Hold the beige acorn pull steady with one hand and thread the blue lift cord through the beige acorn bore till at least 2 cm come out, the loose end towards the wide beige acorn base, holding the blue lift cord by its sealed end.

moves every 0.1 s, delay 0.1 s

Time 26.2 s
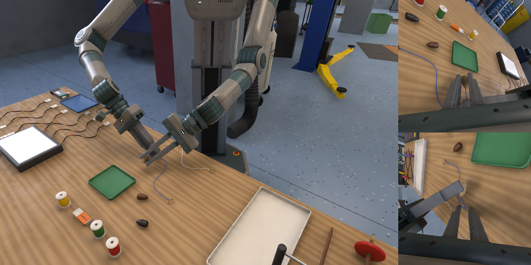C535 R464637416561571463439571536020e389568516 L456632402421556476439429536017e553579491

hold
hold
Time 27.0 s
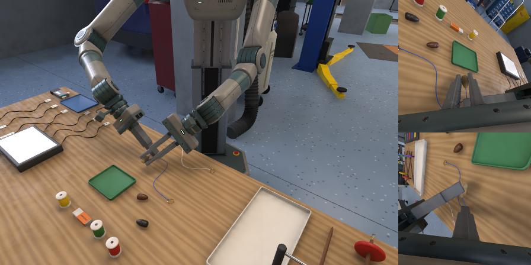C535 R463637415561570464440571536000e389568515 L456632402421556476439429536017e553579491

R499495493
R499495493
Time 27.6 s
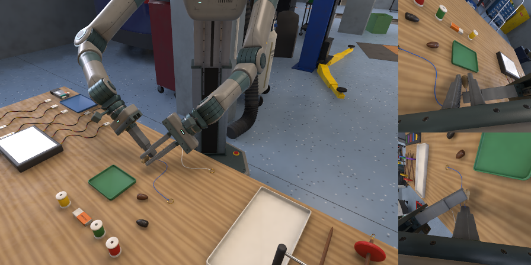C535 R463635411561571464439571536000e390567513 L456632402421556476439429536017e553579491

R500497497
hold
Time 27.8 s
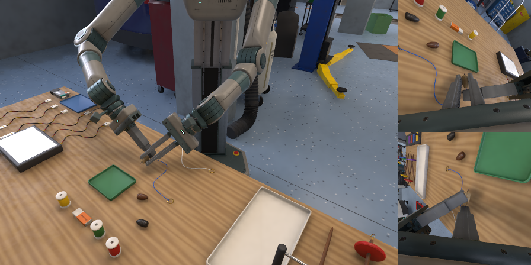C535 R462635410561571464440571536000e390567512 L456632402421556476439429536017e553579491

R501498500
hold
hold
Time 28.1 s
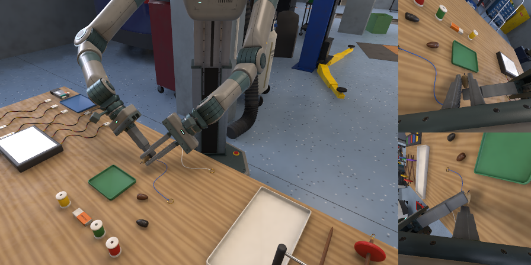C535 R462634410561571464440571536000e391567512 L456632402421556476439429536017e553579491

R501498501500500500510
R501498501500500500507
hold
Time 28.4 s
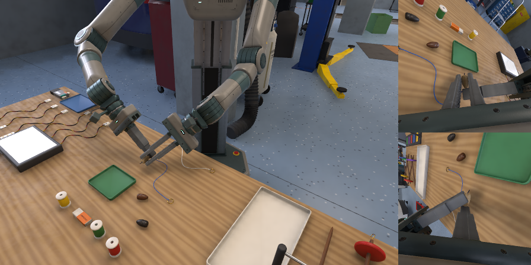C535 R462634410561571464440571536009e391567512 L456632402421556476439429536017e553579491

hold
R501498502500500501508
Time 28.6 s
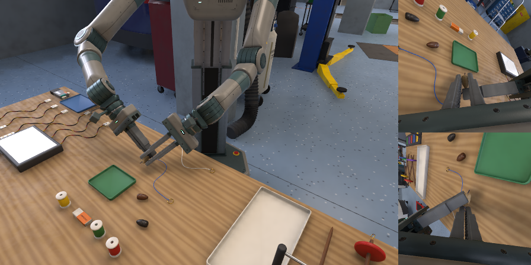C535 R462634410561570464440571536004e391567512 L456633402421556476439429536017e553579491

R500496503
R496492506500500500503
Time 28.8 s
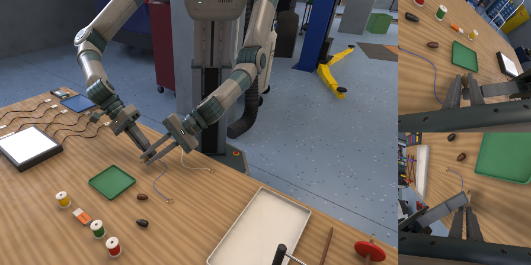C535 R462634410561571464439571536012e390567512 L456633402421556476439429536017e553579491

R490485510
R484481510501502499500
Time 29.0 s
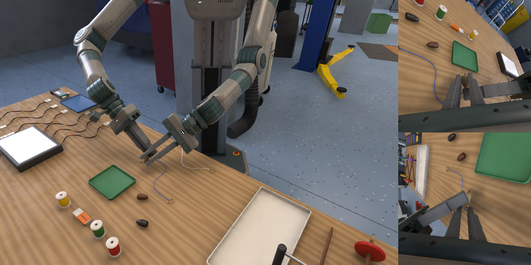C535 R462633411561571464439571536015e389566513 L456633402421556476439429536017e553579491

R481481505503504498500
R479486496506507497500
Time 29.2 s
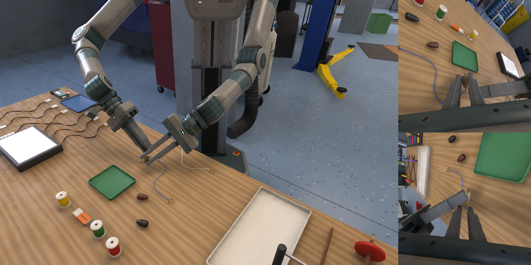C535 R459630412561571463440571537015e386564515 L456632402420556476439429536017e553579491

R479492484509510495500
R480497475512513493500
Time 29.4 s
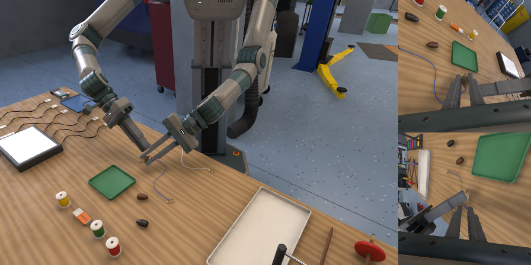C535 R455628412560571463443571542015e385563514 L456632402421556476439429536017e553579491

R481500470513515492500
R487504472511514493500
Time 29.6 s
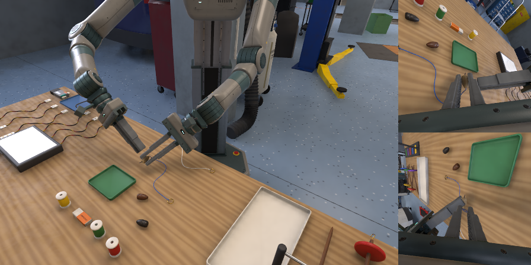C535 R452628407561571464449570551015e387563511 L456632402421556476439429536017e553579491

R494508476509511495500
R503512483
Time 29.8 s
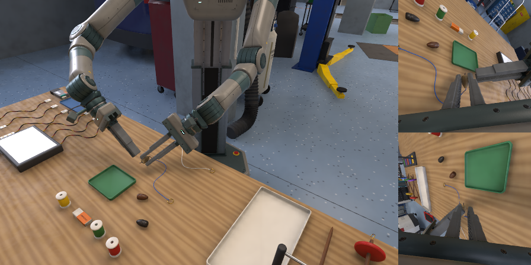C535 R449629402561570464456568559015e390563508 L456633402421556476439429536017e553579491

R510514488
R513513492501502500500
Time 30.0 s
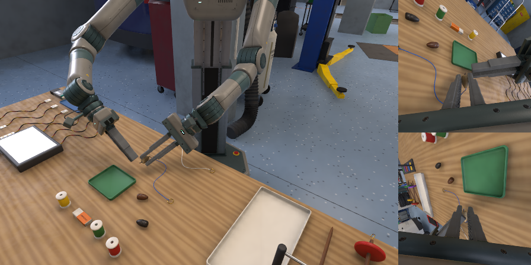C535 R450631400561570464460567562015e393564505 L456632402421556476439429536017e553579491

R512510496
R508506498
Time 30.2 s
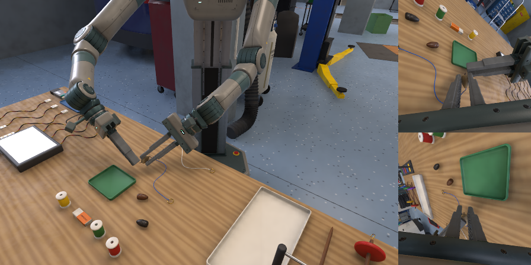C535 R452633398561571464460567563015e395565504 L456632402421556476439429536017e553579491

hold
hold
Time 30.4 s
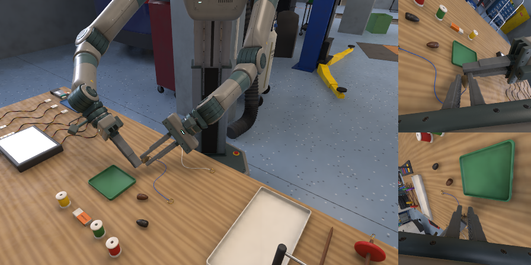C535 R453634398561571464460566563015e396566504 L456633402421556476439429536017e553579491

hold
R502498501500500500485
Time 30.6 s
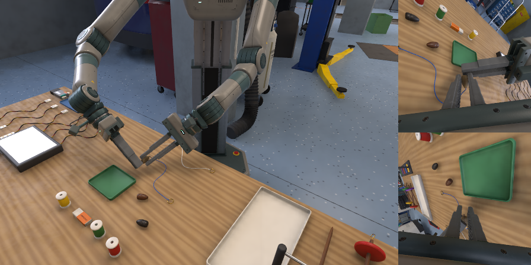C535 R453635398561571464460566563015e396566504 L456633402421556476439429536017e553579491

hold
hold
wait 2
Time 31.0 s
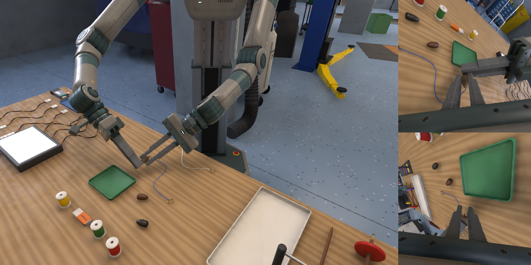C535 R453635398561571464460566563014e396566504 L456633402421556476439429536017e553579491

hold
hold
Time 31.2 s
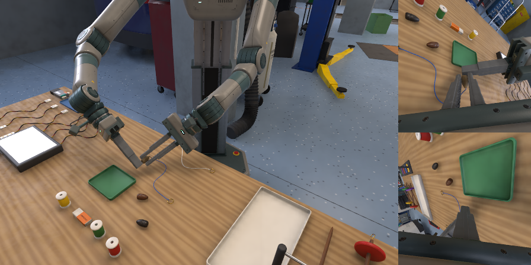C535 R453635398561571464460566563000e396566504 L456632402421556476439429536017e553579491

hold
R500499500
R499499499
R498498496
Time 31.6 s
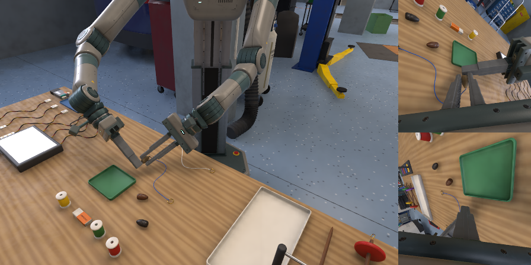C535 R453635397561571464461566563000e396566503 L456632402421556476439429536017e553579491

R497497494
R496497492
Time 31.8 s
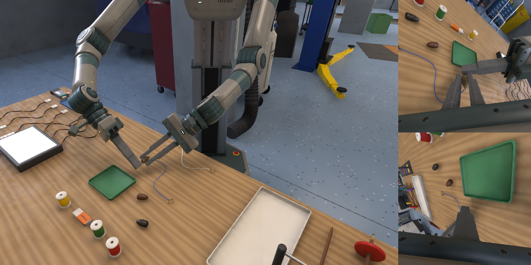C535 R452635396561571464461567563000e397565503 L456632402421556476439429536017e553579491

R496497491
R496497491
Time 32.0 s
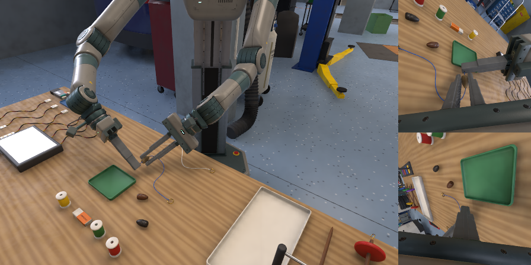C535 R452634395561571464461566563000e398565501 L456632402421556476439429536017e553579491

R497498493
R498498496
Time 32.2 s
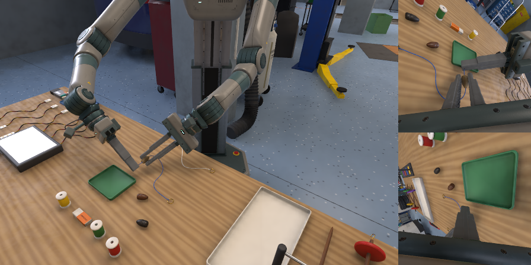C535 R451634393561571464461566563000e399565500 L456632402421556476439429536017e553579491

hold
hold
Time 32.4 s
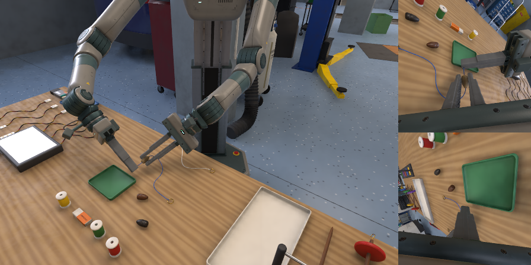C535 R451634393561571464461566563000e399565500 L456632402421556476439429536017e553579491

hold
hold
R501499501500500500510
